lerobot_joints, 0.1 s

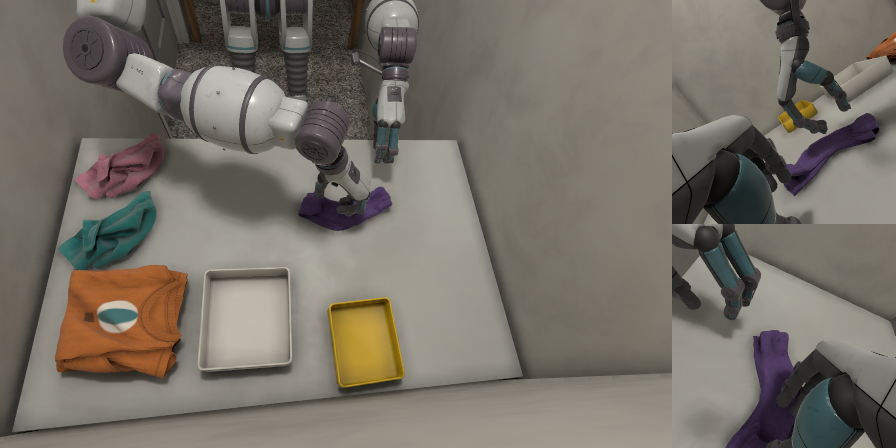R joints 62 17 -67 90 54 -78 -6, 619 108 71, -10 -28 -96, 36 89 -30, 41, tips 21 27 153, 30 89 154, 6 89 155. L joints -11 19 2 133 13 -49 7, 488 250 74, 37 -4 -93, -92 10 -37, 42, tips 21 -27 153, 30 -89 155, 6 -89 155. Torso joints 549. Base. Camera 1018 -44 822, -40 18 -90, 15 98 13
{"right_j1.pos": 62.0, "right_j2.pos": 16.8, "right_j3.pos": -66.5, "right_j4.pos": 90.1, "right_j5.pos": 53.6, "right_j6.pos": -78.4, "right_j7.pos": -5.8, "right_grip.pos": 35, "right_thumb_x.pos": 21.4, "right_thumb_y.pos": 27.2, "right_thumb_z.pos": 153.1, "right_index_x.pos": 30.1, "right_index_y.pos": 89.0, "right_index_z.pos": 154.2, "right_middle_x.pos": 5.7, "right_middle_y.pos": 88.6, "right_middle_z.pos": 154.6, "left_j1.pos": -11.5, "left_j2.pos": 19.4, "left_j3.pos": 1.8, "left_j4.pos": 132.5, "left_j5.pos": 12.5, "left_j6.pos": -49.4, "left_j7.pos": 7.5, "left_grip.pos": 35, "left_thumb_x.pos": 21.2, "left_thumb_y.pos": -27.1, "left_thumb_z.pos": 153.3, "left_index_x.pos": 29.8, "left_index_y.pos": -89.0, "left_index_z.pos": 154.9, "left_middle_x.pos": 5.8, "left_middle_y.pos": -89.1, "left_middle_z.pos": 154.8, "t1.pos": 549.2, "forward.pos": 0.0, "left.pos": 0.0, "turn_left.pos": 0.0}

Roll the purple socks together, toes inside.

{"right_j1.pos": 61.2, "right_j2.pos": 17.9, "right_j3.pos": -65.6, "right_j4.pos": 91.4, "right_j5.pos": 53.7, "right_j6.pos": -76.8, "right_j7.pos": -5.6, "right_grip.pos": 35, "right_thumb_x.pos": 21.6, "right_thumb_y.pos": 26.9, "right_thumb_z.pos": 153.2, "right_index_x.pos": 30.1, "right_index_y.pos": 89.0, "right_index_z.pos": 154.1, "right_middle_x.pos": 5.7, "right_middle_y.pos": 88.7, "right_middle_z.pos": 154.6, "left_j1.pos": -11.5, "left_j2.pos": 19.3, "left_j3.pos": 1.8, "left_j4.pos": 132.5, "left_j5.pos": 12.5, "left_j6.pos": -49.5, "left_j7.pos": 7.5, "left_grip.pos": 35, "left_thumb_x.pos": 21.2, "left_thumb_y.pos": -27.2, "left_thumb_z.pos": 153.2, "left_index_x.pos": 29.8, "left_index_y.pos": -89.0, "left_index_z.pos": 154.9, "left_middle_x.pos": 5.8, "left_middle_y.pos": -89.1, "left_middle_z.pos": 154.8, "t1.pos": 549.3, "forward.pos": 0.2, "left.pos": 0.0, "turn_left.pos": 0.0}
